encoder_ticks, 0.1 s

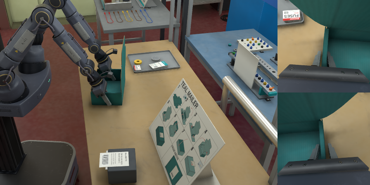R joints -38 55 -34 103 10 8 5, 547 -94 24, 43 2 -90, 4 -100 0, 29. L joints -34 52 -35 108 20 5 -6, 538 146 24, 43 2 -90, 4 -100 0, 19. Torso joints 546. Base. Camera 799 -1393 977, -6 82 -56, 100 7 0
1615,2675,1664,3224,2166,2137,2105,29,1661,2638,1645,3272,2277,2104,1976,19,546,0,0,2048

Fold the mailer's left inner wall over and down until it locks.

1613,2680,1664,3228,2168,2125,2107,31,1664,2639,1650,3278,2277,2089,1974,31,546,0,0,2048
